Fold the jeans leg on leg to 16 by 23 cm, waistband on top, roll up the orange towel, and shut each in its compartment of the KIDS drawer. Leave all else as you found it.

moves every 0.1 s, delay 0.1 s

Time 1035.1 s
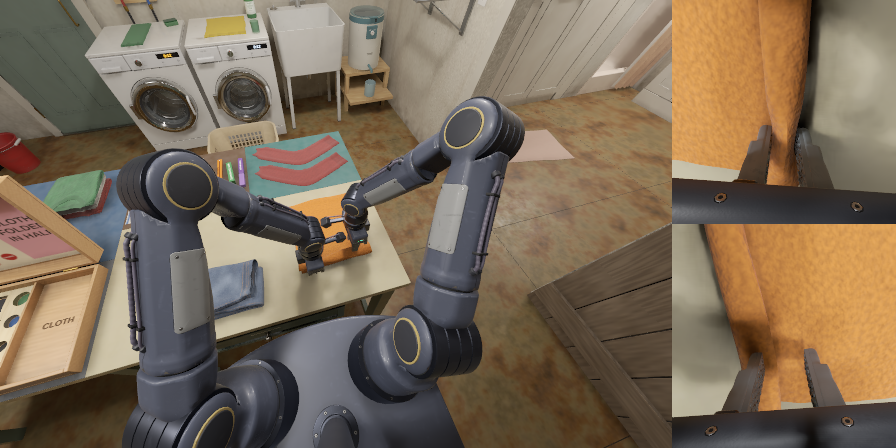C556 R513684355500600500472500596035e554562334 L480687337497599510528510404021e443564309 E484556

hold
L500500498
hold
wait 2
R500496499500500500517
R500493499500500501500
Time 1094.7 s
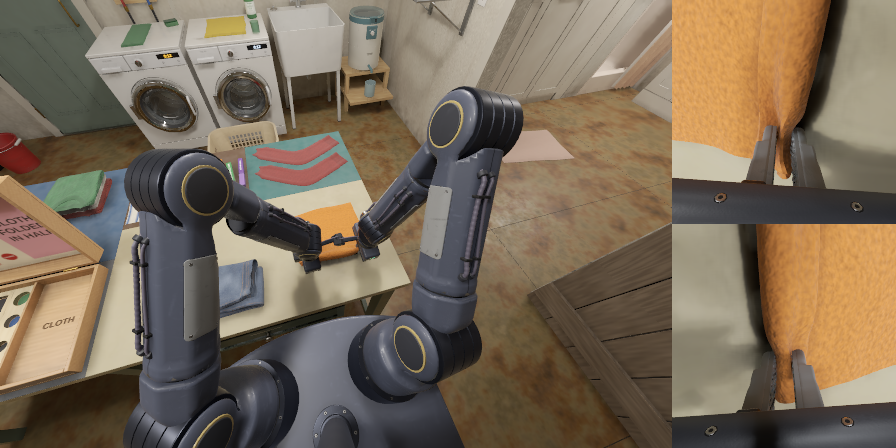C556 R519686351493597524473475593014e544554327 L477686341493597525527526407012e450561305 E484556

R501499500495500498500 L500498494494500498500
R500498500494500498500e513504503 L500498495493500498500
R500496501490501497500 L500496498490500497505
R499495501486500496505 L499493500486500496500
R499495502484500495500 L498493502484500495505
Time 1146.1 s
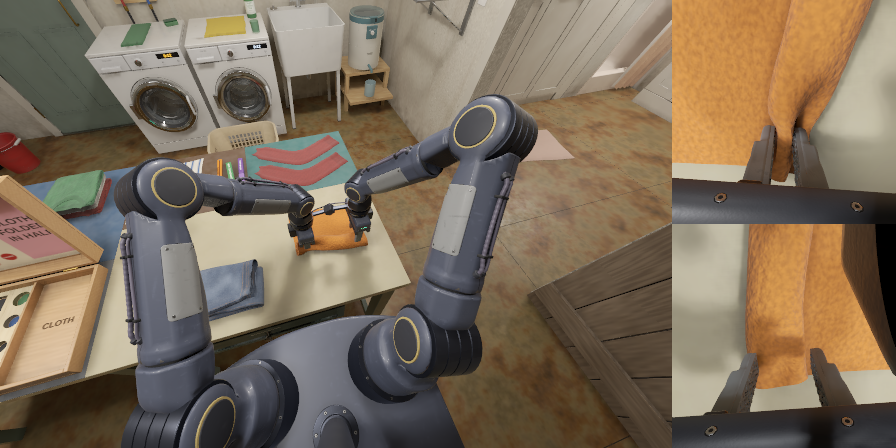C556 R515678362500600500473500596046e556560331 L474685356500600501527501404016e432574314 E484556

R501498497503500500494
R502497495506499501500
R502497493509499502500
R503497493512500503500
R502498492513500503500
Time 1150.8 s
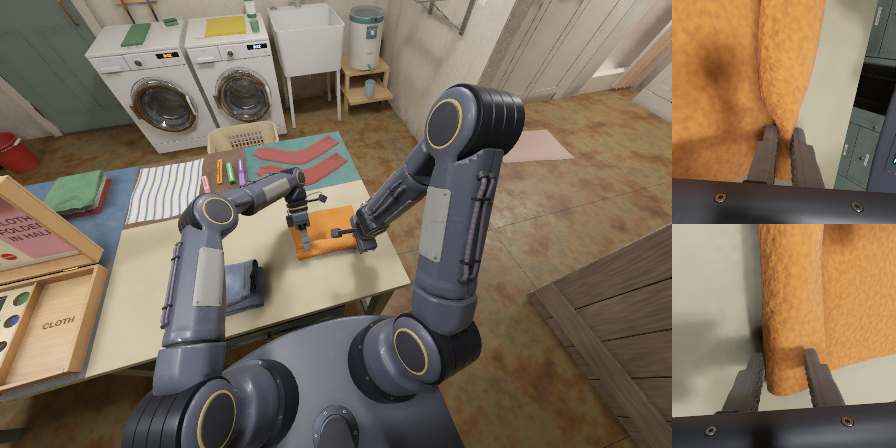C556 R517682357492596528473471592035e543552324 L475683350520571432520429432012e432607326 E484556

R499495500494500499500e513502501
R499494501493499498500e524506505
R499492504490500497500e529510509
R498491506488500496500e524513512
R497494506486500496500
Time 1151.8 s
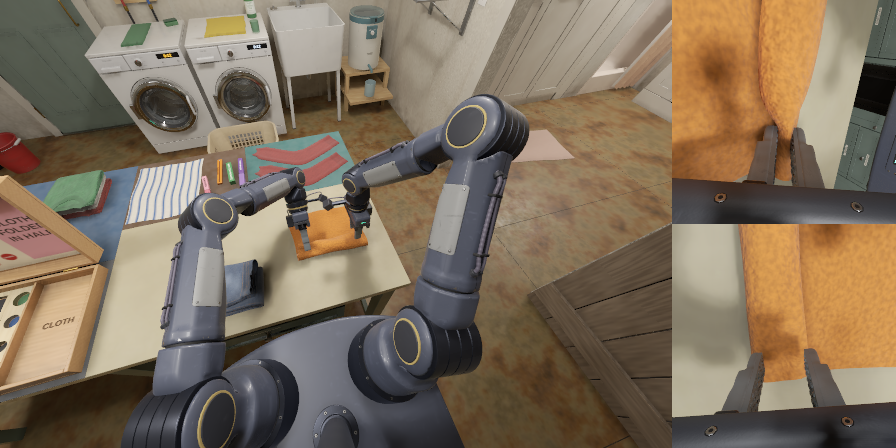C556 R515677363503599489473511596035e554562333 L475683350520571432520429432012e432607326 E484556

R499504503489500497500
R499503501493500498500
R499502500
hold
hold
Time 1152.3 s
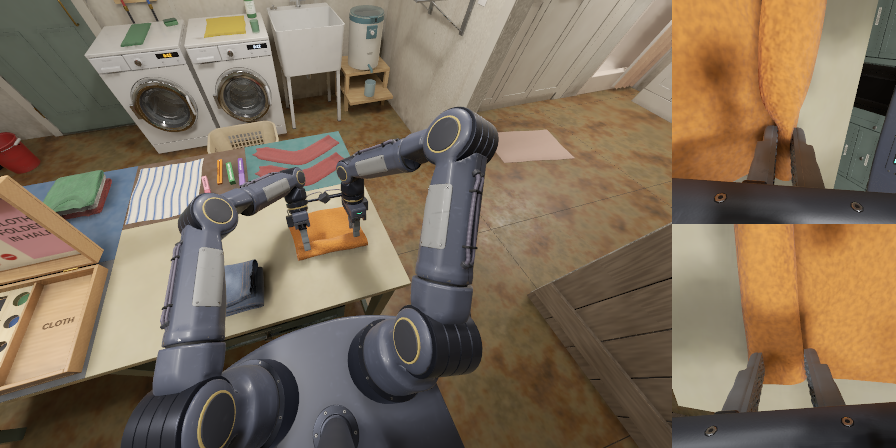C556 R514679364508596472473529592035e551570340 L475683349520571432520429432012e432607326 E484556

R500501499
R500503499501500500500
R501505498502500500500
R501507498503500500500
R500508498503500500500
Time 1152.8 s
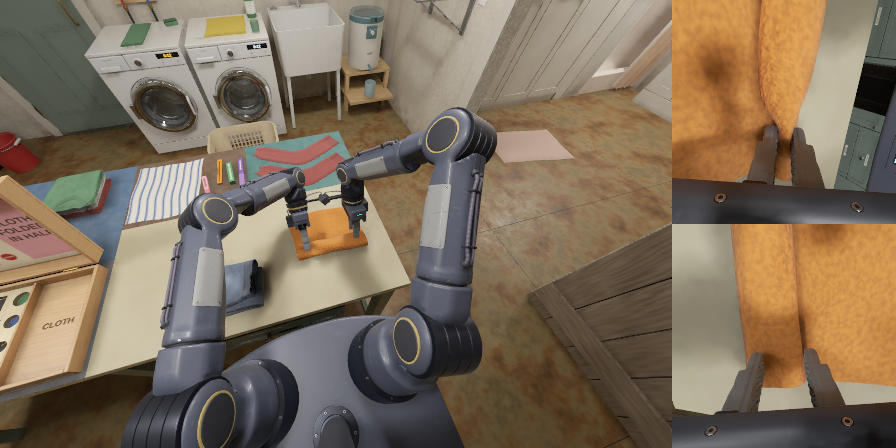C556 R514681364508596473473528592035e551570340 L475683349520571432520429432012e432607326 E484556

R500508498
R500507498501500500500
R500505499501500500500
hold
hold
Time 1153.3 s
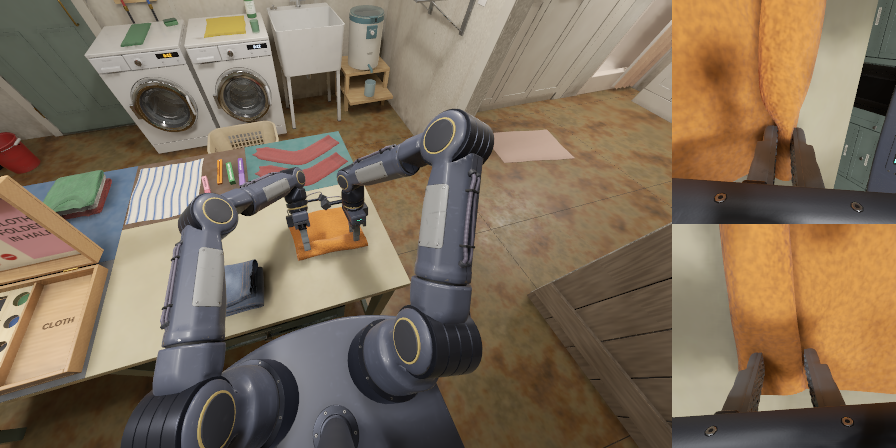C556 R515685364508597476473525593036e551571341 L475683349520571432520429432012e432607326 E484556

hold
R499499499501500500497
R499499499501500500496
R500500498500500500508
R500500498500500500497
hold
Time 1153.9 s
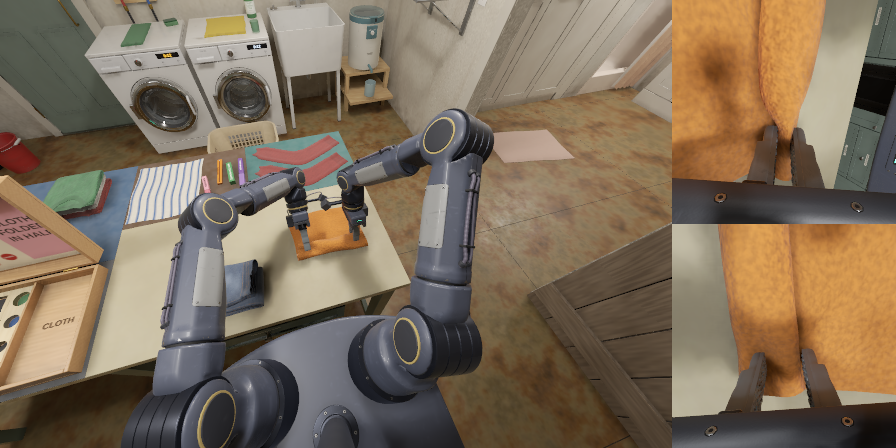C556 R515685364508597477473525593032e550571341 L475683350520571432520429432012e432607326 E484556

hold
R500499499500500500497
hold
R500499499500500500497
hold
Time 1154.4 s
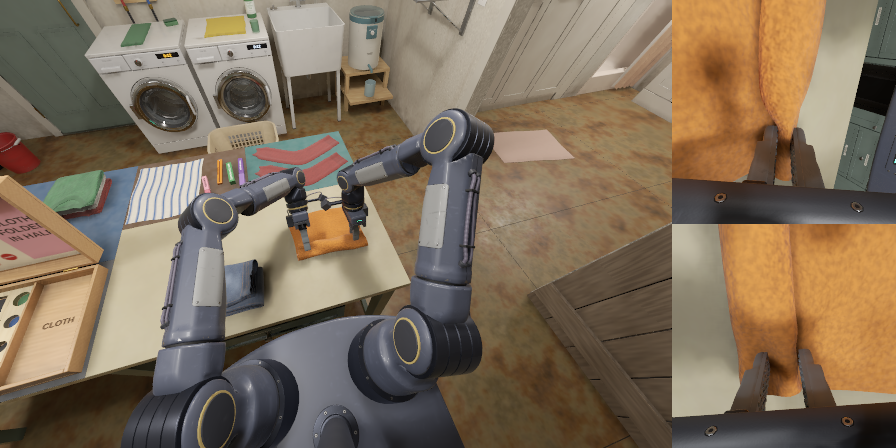C556 R515685364508597477473524593023e550571341 L475683350520571432520429432012e432607326 E484556

R500500499500500500497
hold
R499500499500500500497
hold
R500500499500500500497
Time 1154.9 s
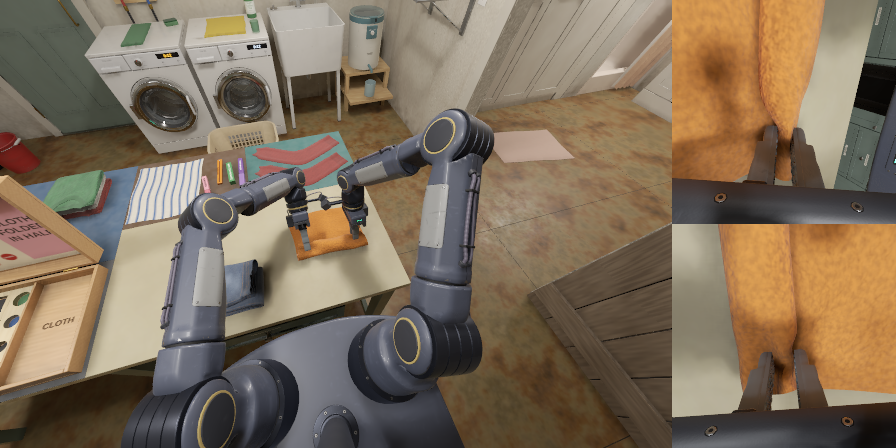C556 R515685364507597477473524593018e551571341 L475683350520571432520429432012e432607326 E484556

hold
R500500499500500500497
hold
R500499498500500500497
hold
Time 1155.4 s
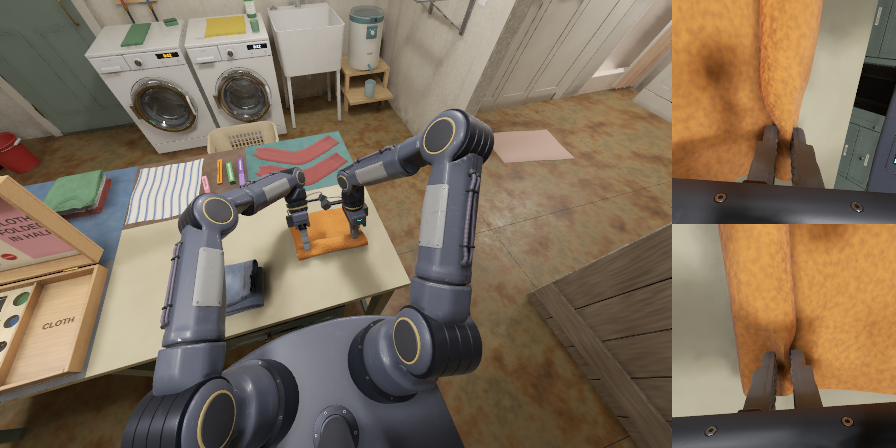C556 R515685364507597477473525593009e551571341 L475683350520571432520429432012e432607326 E484556

R500500499500500500497
hold
R499500499
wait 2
R500500499501500500508
R500500498
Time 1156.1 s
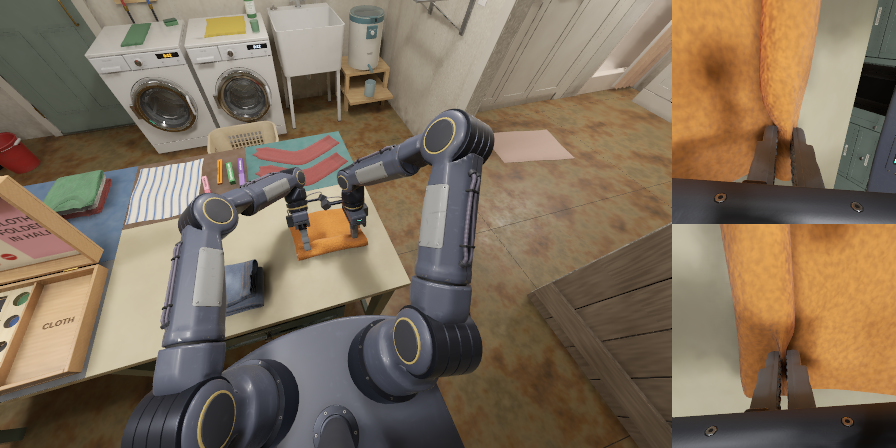C556 R515685364507597476473525593005e551571341 L475683350520571432520429432012e432607326 E484556

hold
R500500497
hold
R500499497
R500499497
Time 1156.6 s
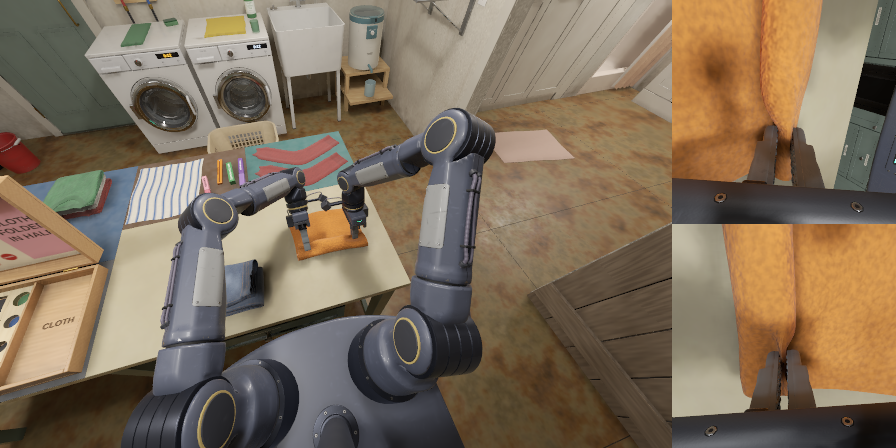C556 R515685363507597477473524593006e551571340 L475683350520571432520429432012e432607326 E484556

R500500497
R500500497500500501500
hold
R500500497
R500500497
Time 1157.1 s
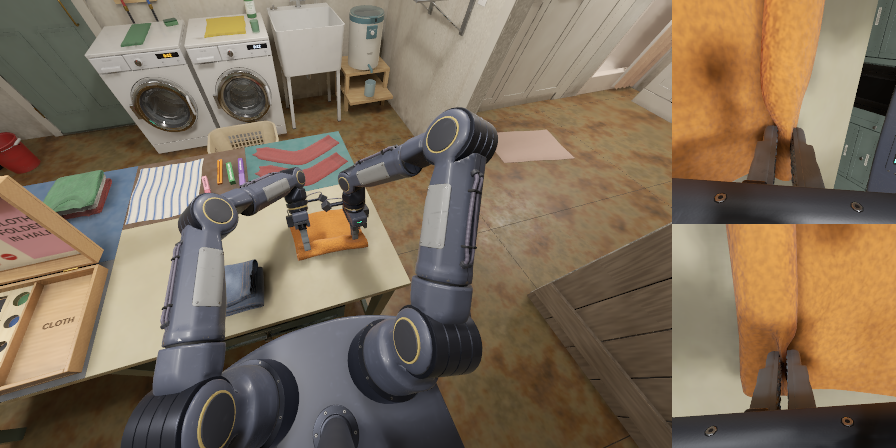C556 R515685362506597477473524593005e551570340 L475683350520571432520429432012e432607326 E484556

hold
R500500498
R500500497
hold
hold
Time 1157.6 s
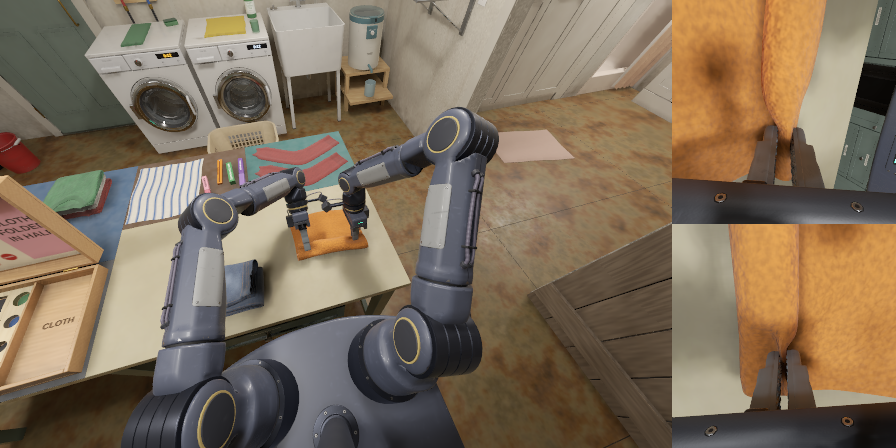C556 R515685362506597477473524593005e551570340 L475683350520571432520429432012e432607326 E484556

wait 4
R500500499500499500506
hold
hold
R500499499
R501498498498501499500
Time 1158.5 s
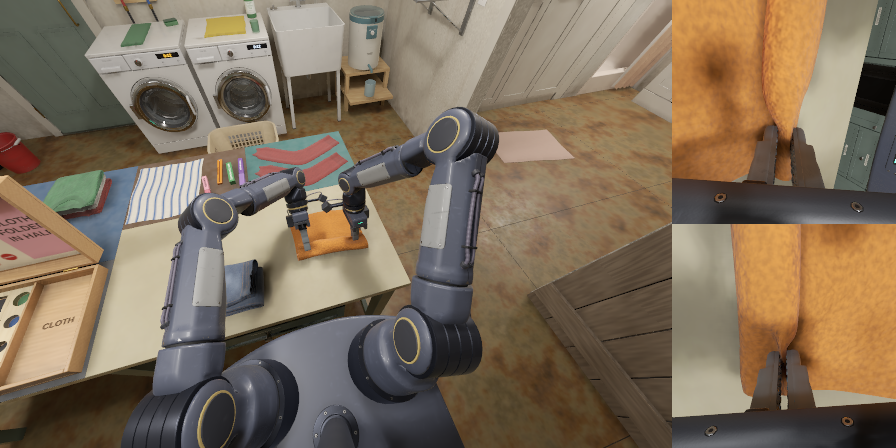C556 R515685362506597477472524593005e551570340 L475683350520571432520429432012e432607326 E484556

R501497497494500498500
R501497496490500497500
R501496496488500496500
R501497496486500495500
R500497496486500496500
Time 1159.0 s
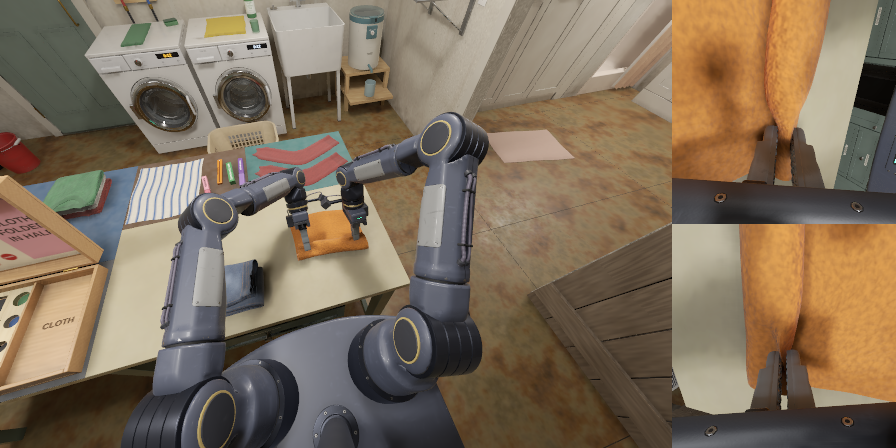C556 R516683360511592462474539588005e550574342 L475683350520571432520429432012e432607326 E484556

R500498496486500496500
R501498496486500496500
R501498496486500495500
R501499496486500495500
R500500496489500497500
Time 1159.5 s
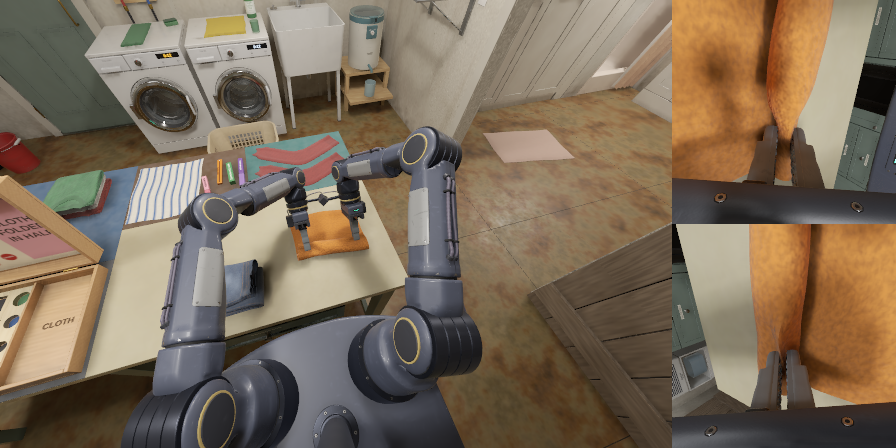C556 R516682359518578440478563575005e545584348 L475683349520571432520429432012e432607326 E484556

R500500497492500498500
R501499498
hold
hold
hold
R499499499503500501500
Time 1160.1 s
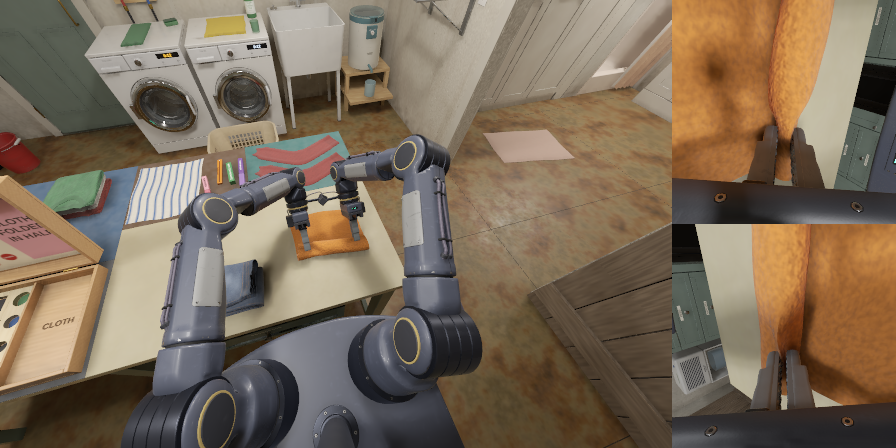C556 R516682358520571432480570568005e543590351 L475683349520571432520429432012e432607326 E484556

R499498499507500502500
R500497498512500503500
R500497499516500504500
R500497499517500505500
R499498499517500505500
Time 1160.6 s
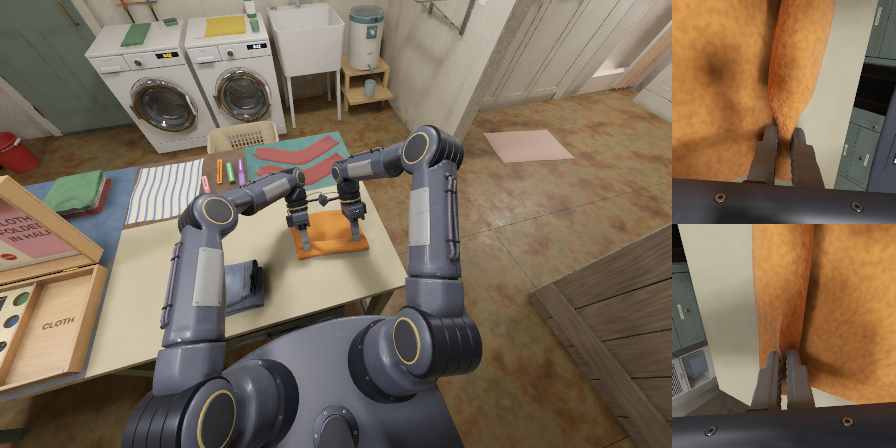C556 R516682358517582445477558578005e546582347 L475683349520571432520429432012e432607326 E484556

R500499499514500504500
R500500500510500503500
R500500500505500502500
hold
R499499499501500500500
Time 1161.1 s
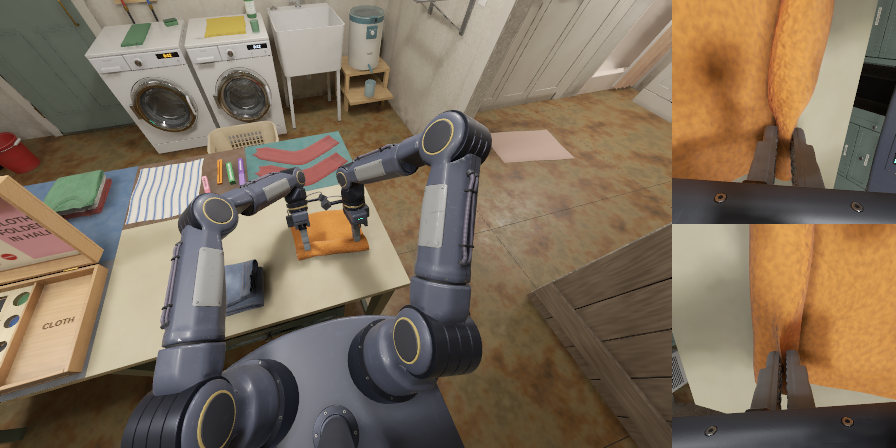C556 R516682358511592463474538589005e551572341 L475683350520571432520429432012e432607326 E484556

hold
hold
R500497502503500501533
R500495505507500502500
R500490504512500503500
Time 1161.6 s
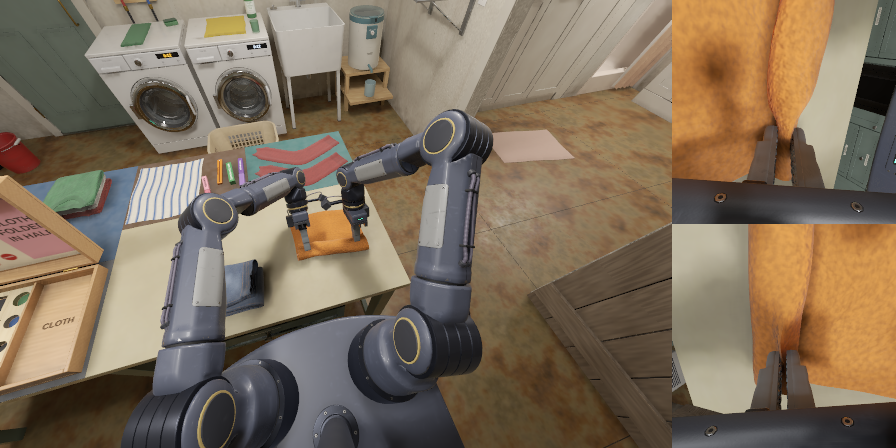C556 R516681359510593465474536590005e551571341 L475683349520571432520429432012e432607326 E484556

R499486503515500504500
R499485501516500505500
R500488499516500505500
R501491495517500504500
R502493491517500504500
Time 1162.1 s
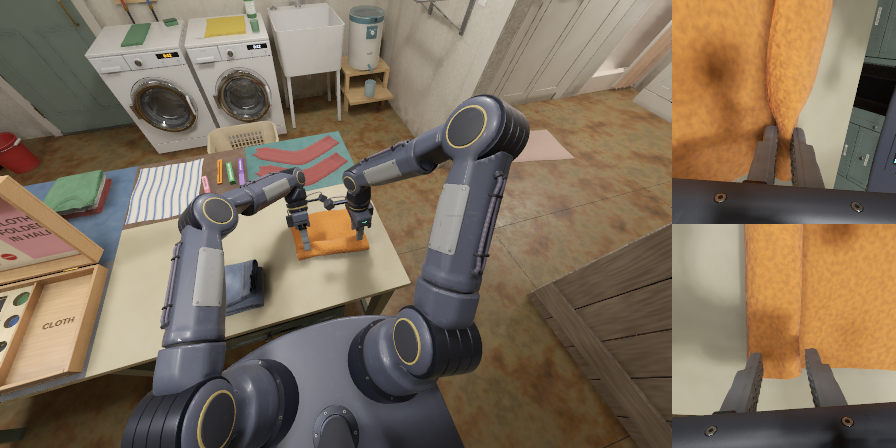C556 R516676361503599490472510595038e555560331 L475683350520571432520429432012e432607326 E484556

R503496489517500505500
R503498489516500505500
R502501489515500504500
R502502490514500504500e471486486
R503504488509500502500e482494494
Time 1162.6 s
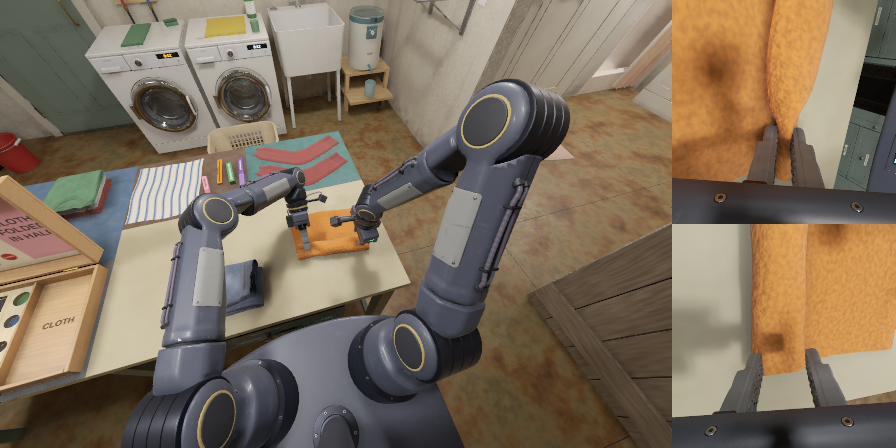C556 R518674356495598521473478594038e550549319 L475683350519571432520429432012e432607326 E484556

R503504489506500502500e504502502
R500502496506500502500e515506507
hold
hold
hold
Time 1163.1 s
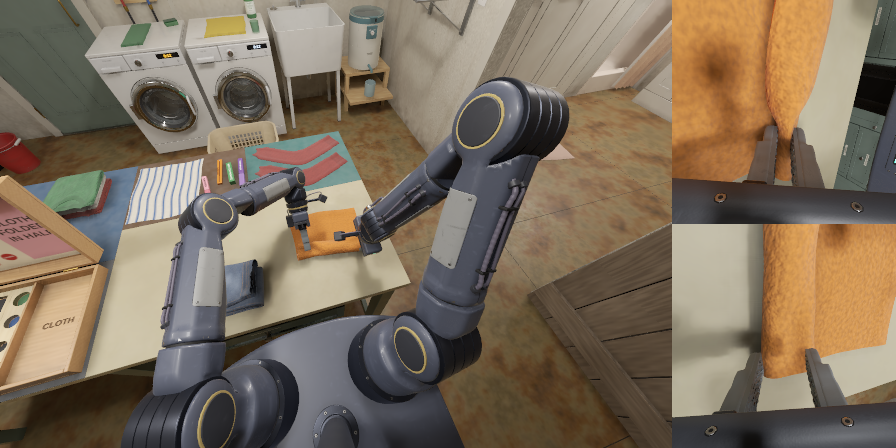C556 R518676353491594533473466590038e550548319 L475683350520571432520429432012e432607326 E484556

hold
R499502499500500501503
R499505499
R500508500499500500500
R499510500
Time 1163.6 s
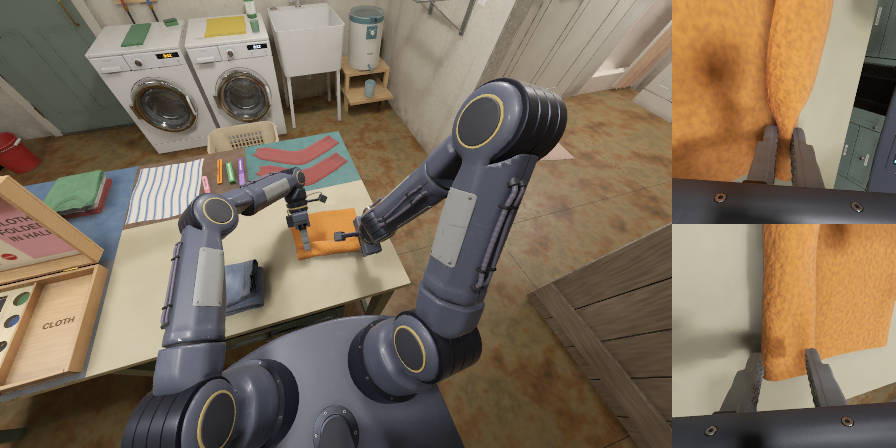C556 R518677353490594533474466590038e551549320 L475683350520571432520429432012e432608326 E484556

R499511500499500500500
R500511500
R500510500
R499510500
R499508500
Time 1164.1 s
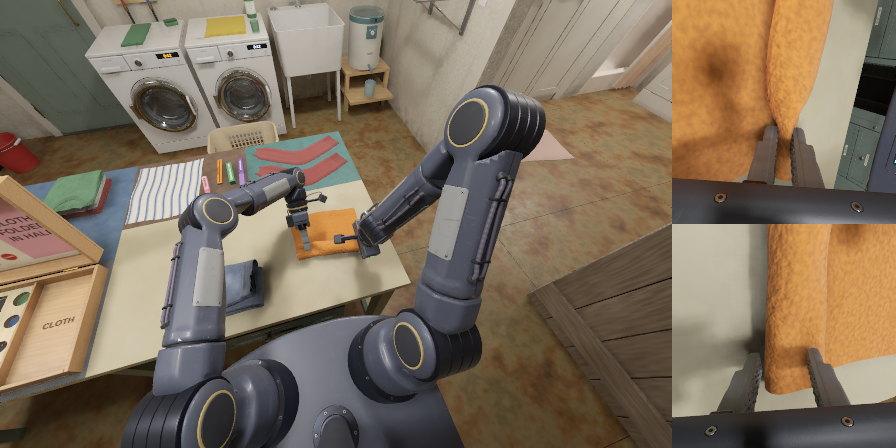C556 R518683353490595531474467591041e551555326 L475683350520571432520429432012e432607326 E484556

R499506500500500500497
hold
hold
R500499499
hold
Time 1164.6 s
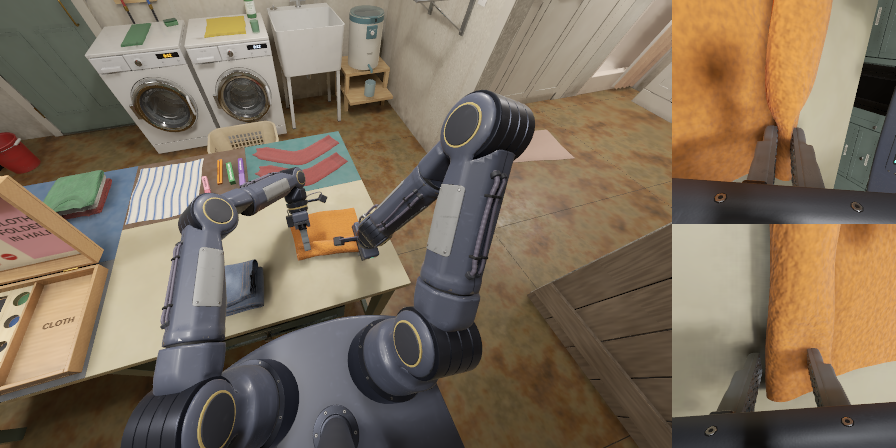C556 R518686354490595531474468591038e552558329 L475683350520571432520429432012e432607326 E484556

hold
hold
L500499499503500501500
R500500499500500500503 L500498499508500502500
L500497499513500504500
L500497499516499505500
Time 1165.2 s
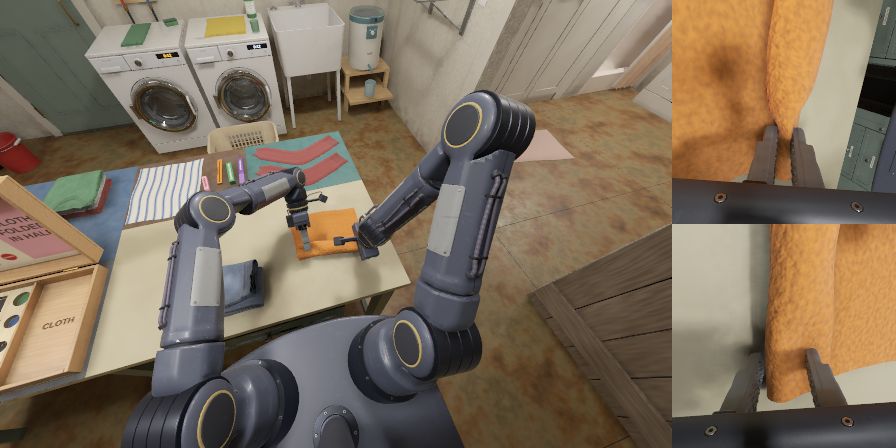C556 R518686354490595531474468591038e552558329 L475683350518575436521433428012e431604325 E484556

L500497499517500505500
L499498499517500504500
L500499500515500504500
L500499499511500503500
L500499499
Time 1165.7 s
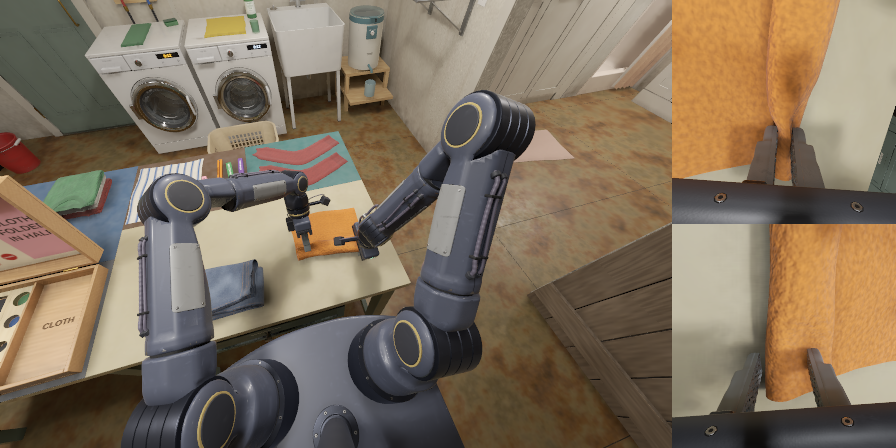C556 R518686354490595531474468591041e552558330 L475682350511591461526459412012e428587320 E484556

hold
hold
hold
L498499503506500502532e498496498
L497499508512500504500
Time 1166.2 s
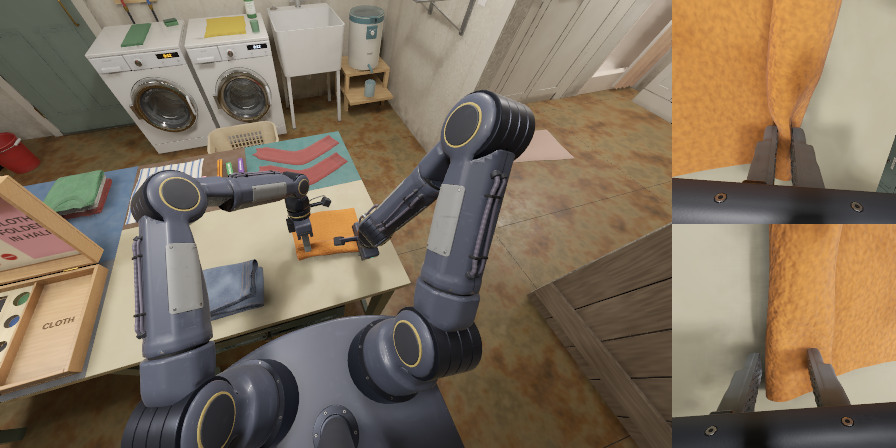C556 R518686354490595531474468591041e552558330 L475682350510593465526463411012e427585319 E484556

L497498510514500504500
L497498509512500503500
L498498505507500502500
L499499501503500501500
hold
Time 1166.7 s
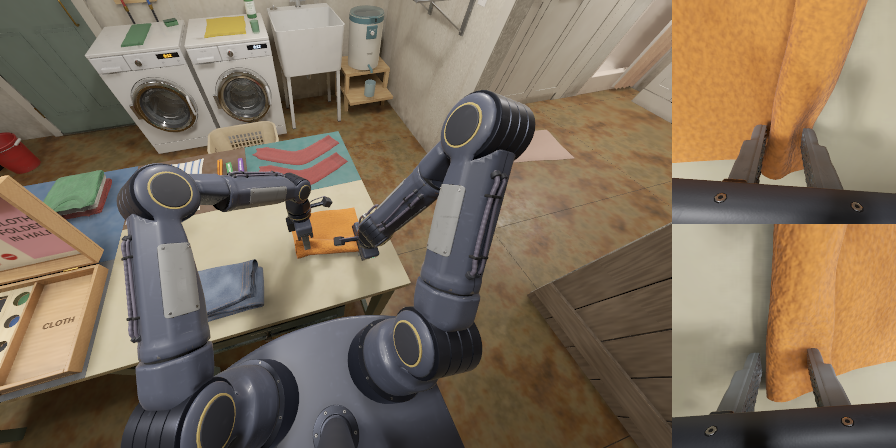C556 R518686354490595531474468591041e552558330 L474682354505598483528482405038e428579316 E484556

hold
hold
L499495499502500500494
L498491499503500501500
L498487498505500502500
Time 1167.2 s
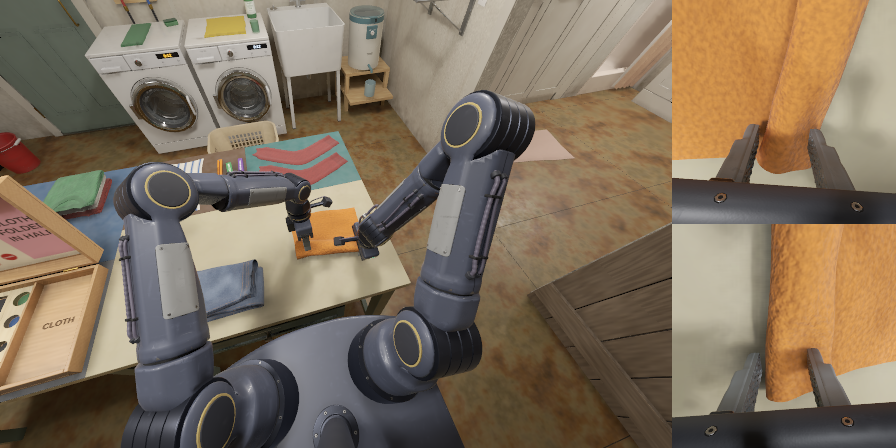C556 R518686354490595531474468591041e552558330 L474681354504599486528485405044e428578316 E484556

L499485498507500502500
L500487497509500502500
L499490496511500503500
L501492494513500504500
L502493492515500505500
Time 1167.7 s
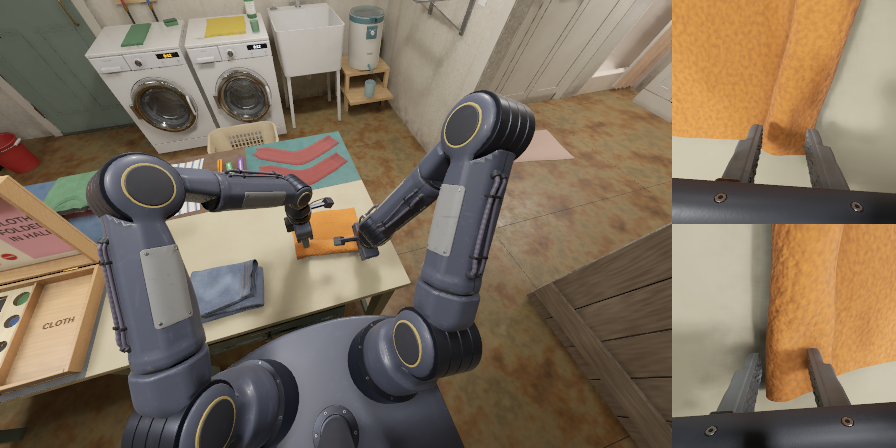C556 R518686354490595531474468591041e552558330 L473674353500600502528502404038e429568310 E484556

L502496490515500505500
L502498490515500504500
L502501491515500504500
L502503491515500504500
L502504492512500504500
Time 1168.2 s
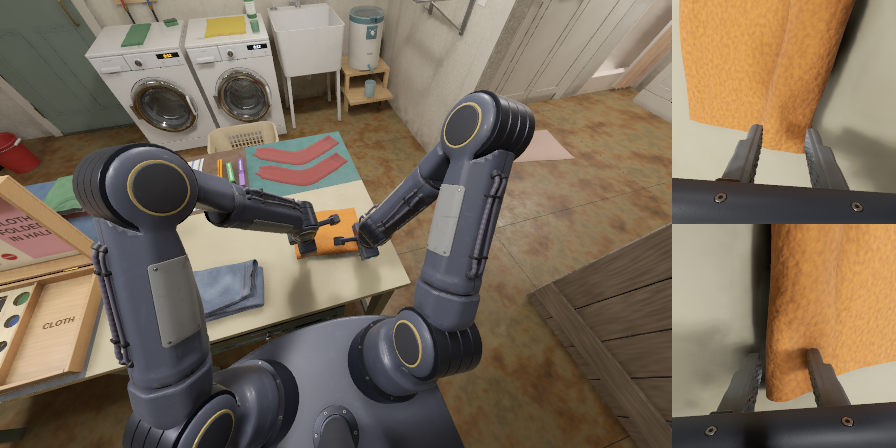C556 R518686354490595531474468591041e552558330 L475674349492595529527531409038e442556301 E484556

L502503493508500503500
L501502496504500501500
hold
hold
hold
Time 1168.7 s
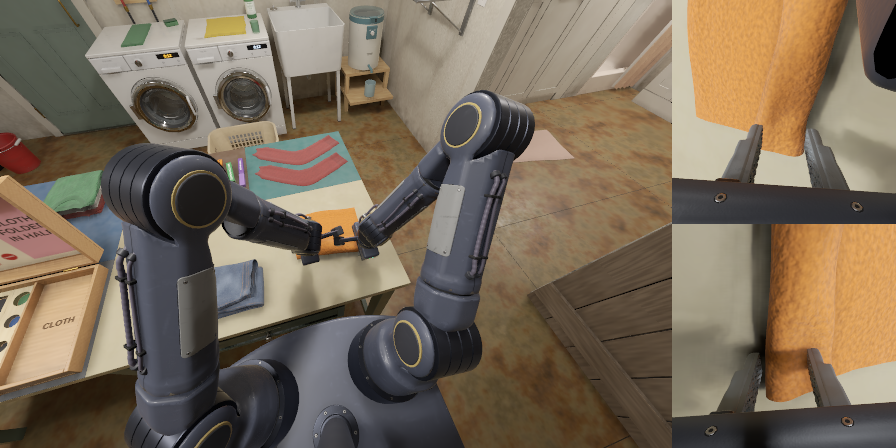C556 R518686354490595531474468591041e552558330 L475675347489591539525540412038e455553297 E484556

R500493499500500499509 L499498500499500500513
R500486499499500499500 L499497501498500499500
R499482499498500499500 L499496503496499499500
R499481501497500499500 L499496504495499499500
R498483505497501498500e487486482 L498497506494500498500
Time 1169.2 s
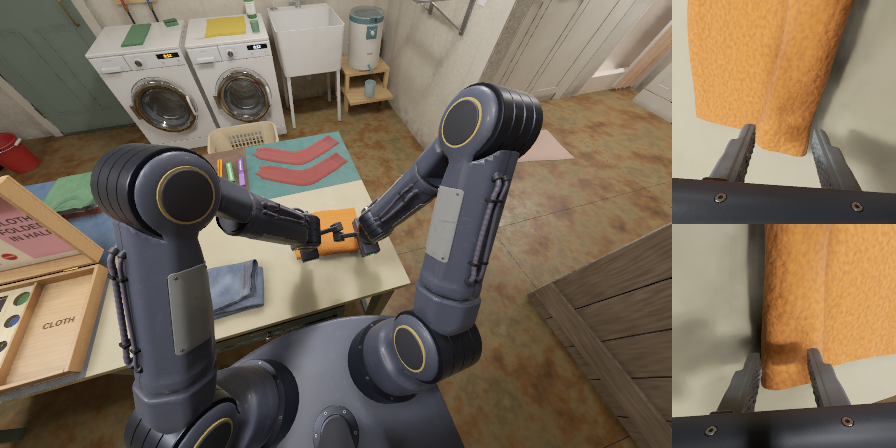C556 R518680354492595529473470592046e548552324 L475674348489593535526536411051e451554298 E484556

R496486509497501498500e503495492 L497497508494500498500
R495490509495500499500e515502501 L497496510494500498500
R493491513494499499500e519507508 L497496513493500498500
R490491519493500498500e517512513 L496496517492500497500
R488493523493500498500 L495497519491500497500
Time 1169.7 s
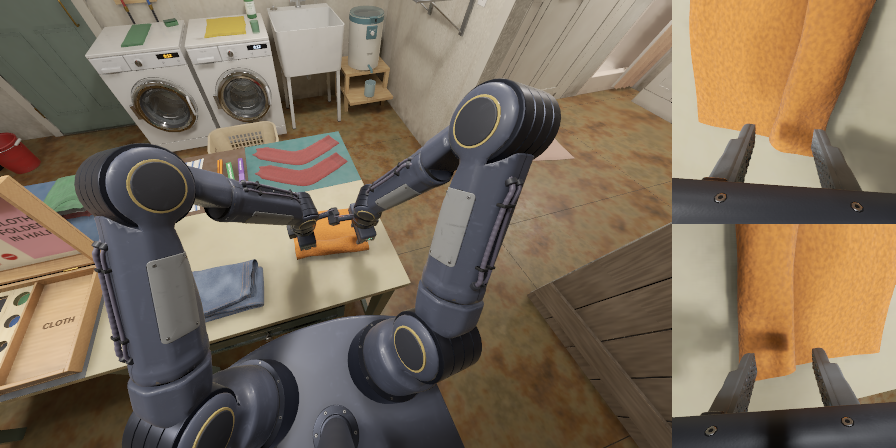C556 R515674360494598521473478594050e550550321 L474672354493597523527524407051e440558303 E484556

R488496524493500498500 L494498519491500497500
R489498523493500498500 L495499518492500497500
R490499522494500498500 L495501517493500498500
R490500521494500498500 L495502516494500498500
R490501522494500498500 L495502517494500498500
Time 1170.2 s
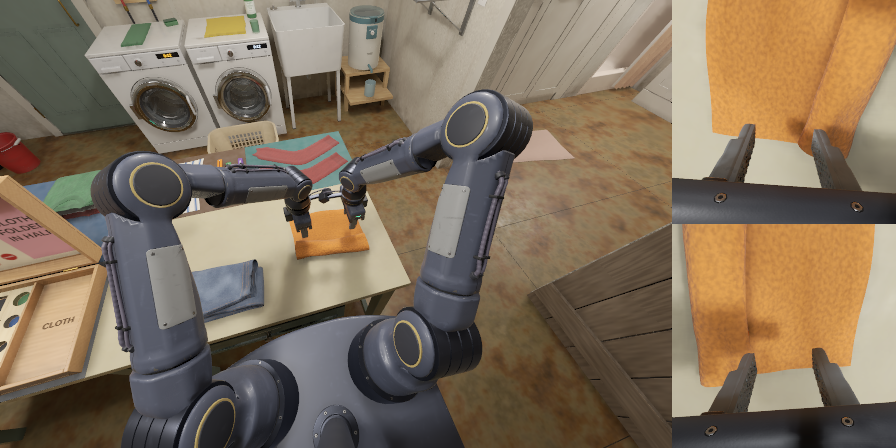C556 R510672373498600508472492596050e552558330 L471672364497600508528508404051e432567310 E484556

R490503522494500498500 L495504517494500498500
R490504522494500498500 L496505516494500498500
R491505519495500499500 L496505512495500499500
R493504514496500499500 L497504509496500499500
R496502507 L499502505
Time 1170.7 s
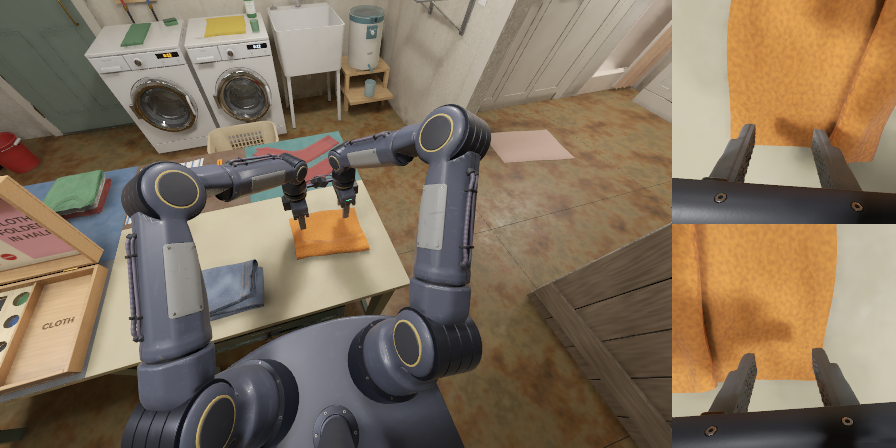C556 R505675384501600497472503596050e547568339 L469675373501600497528497404051e431578316 E484556

L499500501
hold
hold
R503498496502500500492 L500498496501501500491
R507497491503501501500 L501497491503501501500
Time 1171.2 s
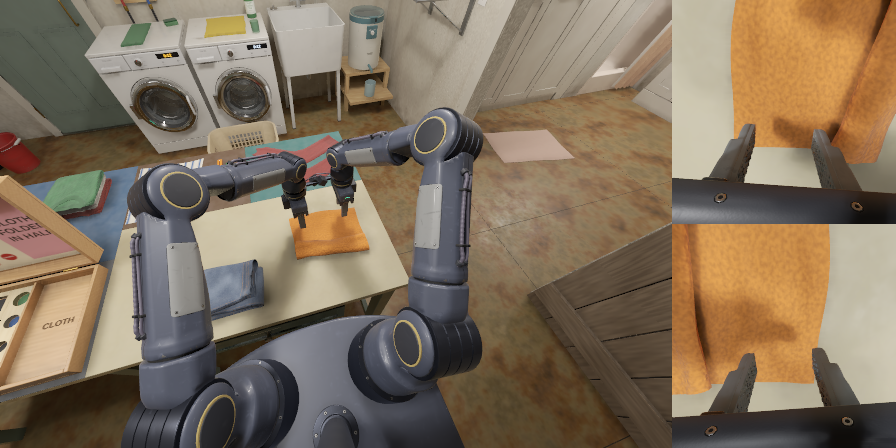C556 R504675386502600496472504596050e546571341 L469675374501600496528496404051e431580317 E484556

R510496484505501501500 L502496486505501501500
R512495480506502502500 L502495482506502501500
R512495478506502502500 L502495481507502502500
R512496478506502502500 L503496481507502502500
R511498478507502501500 L503498481506502501500
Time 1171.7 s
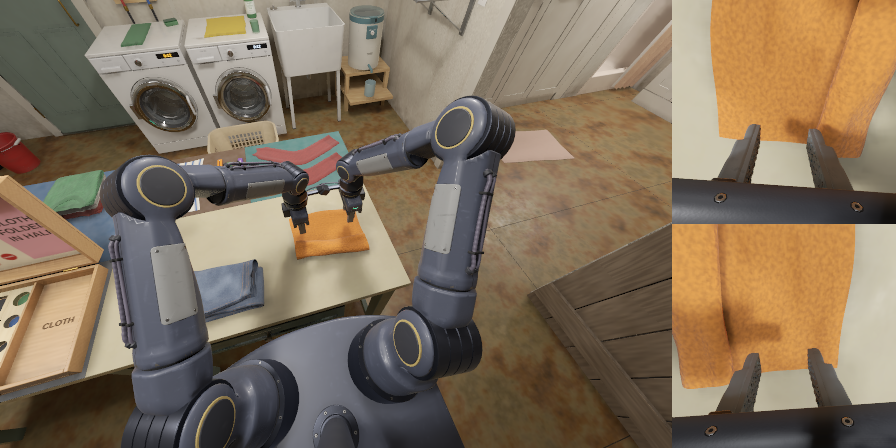C556 R510673377499600505475494597042e551562334 L470673366498600506525506403042e430571312 E484556

R509499478507502501500 L503499481506502501500
R508499477507501502500 L504499481507502502500
R507500476508502502500 L505499481508502502500
R507501476508502502500 L505501481508502502500
R506502477508502501500 L504503482508502501500
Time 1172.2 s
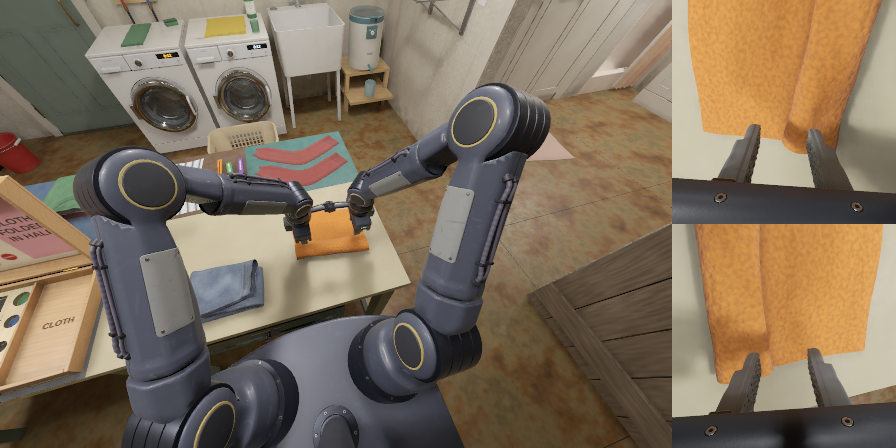C556 R514673365496598520479480596042e551553324 L472673356496598519521520404042e434562306 E484556

R505503479508502501500 L504504483508502502500
R504504481507502501500e466489486 L504504484507502502500
R505504482505502501500e469493489 L504503486506502501500
R505504485504501500500e482497495 L502503489504501501500
R503503489503501501500e494500500 L502502492503501501500
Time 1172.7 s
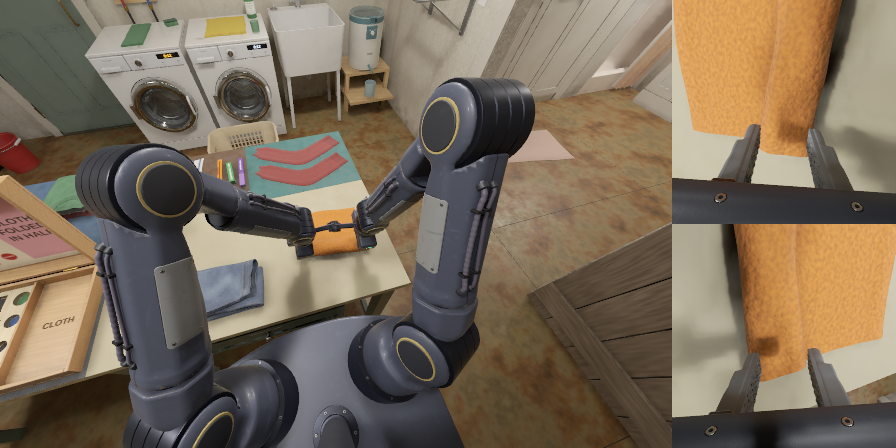C556 R518675355495595531482468593042e538546317 L474675349495595532517532407042e445555300 E484556

R500501495e499501501 L501501495
Re499501501 L500500497501500500500
R499499499501500500500e499500501
Re499500501 Le496502502
hold
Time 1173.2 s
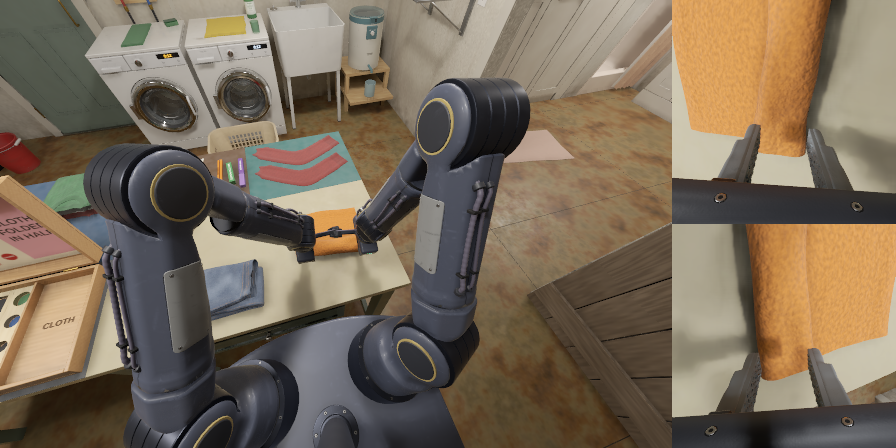C556 R518676353494594534483466592042e537546316 L475676347494594534516534408042e449554299 E484556

hold
R500502500 L500501500500500500503
R500504499500501500500 L500504499501500500500
R500507499499501500500 L500507499502500500500
R499509498499501500500 L500508499502500500500
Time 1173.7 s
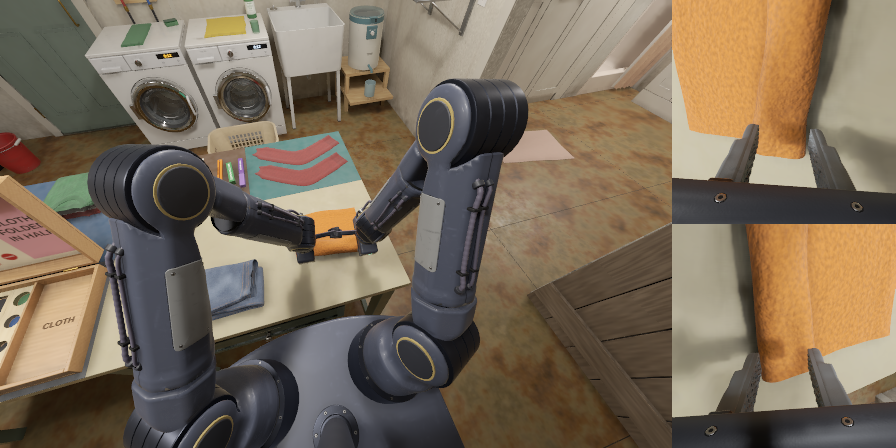C556 R518677353494594533484466593042e537547318 L475677347494594534516535408045e449555300 E484556

R500511499499501500500 L499509499
R500511499 L499510499501500501500
R499510500 L500510500
R499509500 L500510501501500500500
R500508500 L499508501
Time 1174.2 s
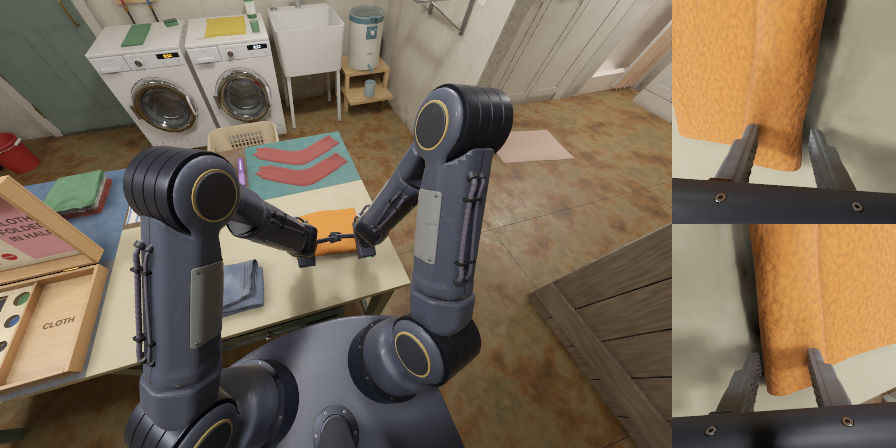C556 R517683354495595532485467593042e539552324 L475683347493593536516537408045e455557301 E484556

R500506500 L499506500
hold
hold
hold
R500500499 L499500500
R500501500 L499501500
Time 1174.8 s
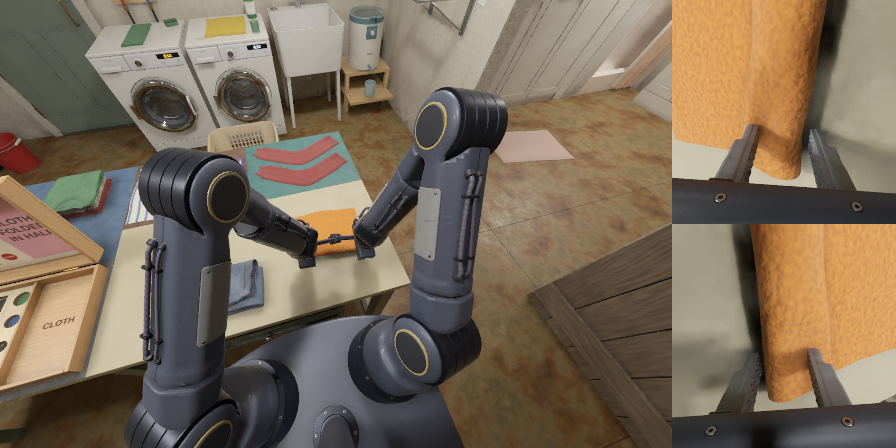C556 R517685354494594532485467593042e540555328 L475685348493593537516537409045e458559302 E484556

hold
R499501500 L500501499
R499501499 L500501499
hold
hold
